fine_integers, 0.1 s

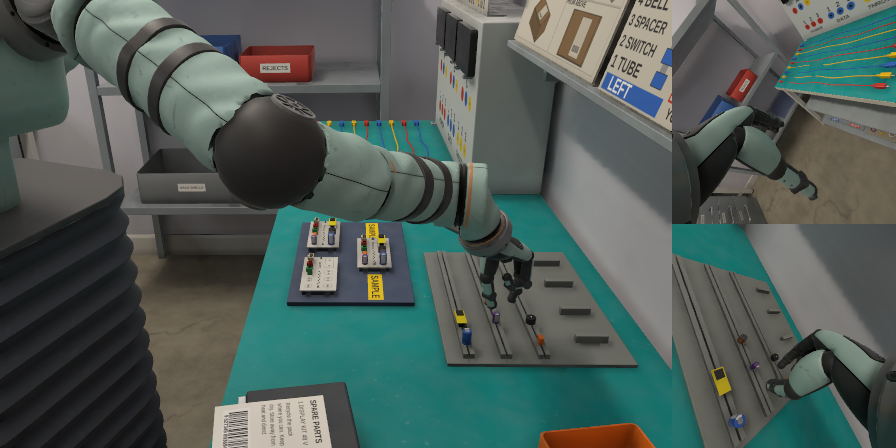R 245 -673 70, 1 1 -100, 74 -67 0, 11, tips 13 23 105, 13 56 105, 6 37 62. L 554 82 256, 0 0 -100, -100 0 0, 81, tips 13 10 103, 18 -89 104, 3 -89 105. Base. Camera -488 -741 511, 83 36 -42, 39 -92 -2
24527,-67282,6991,-28638,-12730,-173,1087,1271,2271,10467,1257,5582,10522,558,3654,6184,55360,8233,25577,22221,-22204,-50,8060,1274,1032,10332,1781,-8901,10427,342,-8950,10526,0,0,0

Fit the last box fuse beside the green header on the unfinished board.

24139,-70239,6830,-30066,-8977,-61,1062,1269,2310,10468,1243,5579,10517,554,3661,6154,55408,8204,25552,22220,-22204,-43,8060,1275,1032,10332,1781,-8901,10427,342,-8950,10526,0,1,0
